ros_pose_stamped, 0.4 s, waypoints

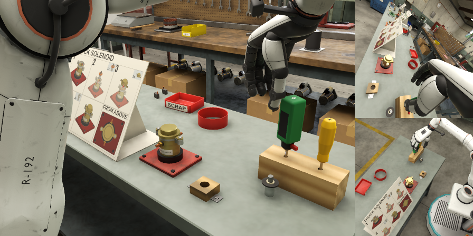R 592 -137 242, 2 2 -100, 69 73 2, 60, tips 21 25 177, 30 107 178, 6 107 178, -18 108 173, -39 110 155. Base. Camera -67 -350 499, 75 51 -42, 54 -84 -4
pose: {position: {x: 0.5921, y: -0.1367, z: 0.2424}, orientation: {x: 0.370, y: 0.929, z: 0.010, w: 0.005}}
gripper: {position: 0.0603}
thumb: {thumb_x: 0.0211, thumb_y: 0.0254, thumb_z: 0.1765}
index: {index_x: 0.0296, index_y: 0.1069, index_z: 0.1780}
middle: {middle_x: 0.0055, middle_y: 0.1071, middle_z: 0.1776}
ring: {ring_x: -0.0178, ring_y: 0.1079, ring_z: 0.1727}
little: {little_x: -0.0388, little_y: 0.1102, little_z: 0.1555}
base: {forward: 0.0000, left: 0.0000, turn_left: 0.000}

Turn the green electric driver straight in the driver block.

pose: {position: {x: 0.6371, y: -0.1952, z: 0.2613}, orientation: {x: 0.368, y: 0.930, z: 0.015, w: -0.006}}
thumb: {thumb_x: 0.0212, thumb_y: 0.0254, thumb_z: 0.1765}
index: {index_x: 0.0298, index_y: 0.1062, index_z: 0.1779}
middle: {middle_x: 0.0055, middle_y: 0.1067, middle_z: 0.1777}
ring: {ring_x: -0.0178, ring_y: 0.1072, ring_z: 0.1727}
little: {little_x: -0.0387, little_y: 0.1100, little_z: 0.1554}
base: {forward: -0.0001, left: -0.0002, turn_left: -0.001}
